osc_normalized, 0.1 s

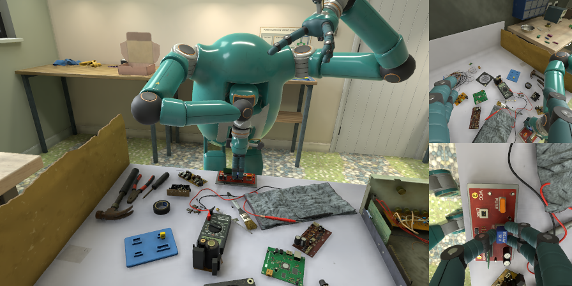R 314 -56 38, 2 -2 -100, 98 -19 3, 9, tips 0 -12 144, 12 14 146, -12 13 146. L 458 44 467, 50 -66 -56, -81 -58 -3, 126, tips 0 75 145, 12 -74 147, -12 -74 147. Base. Camera 1112 -247 525, -90 12 -41, 12 99 2

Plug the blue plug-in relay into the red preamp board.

[0.001, -0.001, 0.005, 0.000, 0.000, 0.000, 1.00, 0.000, -0.077, 0.039, 0.000, 0.069, 0.025, 0.000, 0.068, 0.032, 0.000, 0.000, 0.000, 0.000, 0.000, 0.000, -1.00, 0.000, 0.000, 0.000, 0.000, 0.000, 0.000, 0.000, 0.000, 0.000, 0.000, 0.000, 0.000]
